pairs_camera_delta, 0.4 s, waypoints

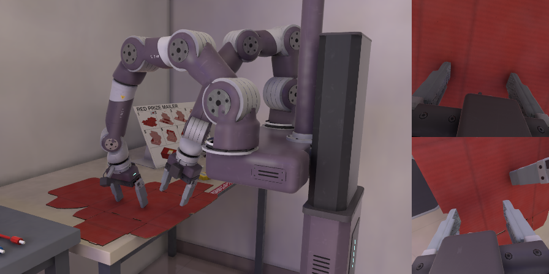R -96 172 1097, -32 86 40, -78 -48 40, 72. L -240 201 1165, 16 87 46, 87 10 -49, 94. Base. Camera 435, 2 -98 -18

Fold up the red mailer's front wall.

R: position x=-5 y=+4 z=-3 rotation rx=+0.7 ry=+0.2 rz=+1.2 | L: position x=+0 y=+3 z=+0 grip=+1 | base forward=+0 left=+0 turn_left=+0.0
